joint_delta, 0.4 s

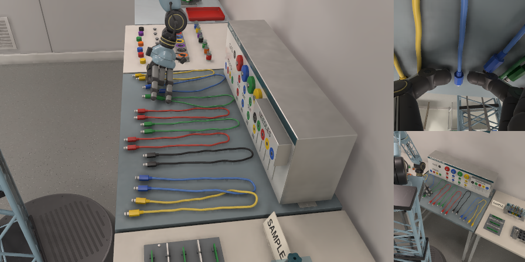R joints -20 80 -19 96 45 38 72, 544 54 857, -39 4 -92, -21 -98 5, 25, tips 0 -25 158, 30 124 157, 0 23 160, -30 125 157. Torso joints 858. Camera 35 -1026 1566, 44 65 -62, 84 -54 3

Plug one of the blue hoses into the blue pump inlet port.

R501509497486492525508488t500506500i500501500m500492500r500499500
